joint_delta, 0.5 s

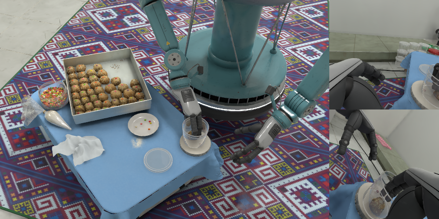R joints 17 13 -45 69 -59 -10 70, 399 -60 39, 16 10 -98, 82 54 19, 51, tips 15 14 125, 21 81 126, 4 80 126. L joints 32 19 -65 43 27 28 61, 420 87 38, 3 -75 -66, -100 -4 0, 92, tips 15 7 124, 21 -100 125, 4 -100 125. Torso joints 23. Camera 1102 39 851, -67 -18 -72, -28 96 2

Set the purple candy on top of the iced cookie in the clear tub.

R448389705450330640478494t500503500i500496500m500497500 L500500500500500500500499t500500500i500500500m500500500
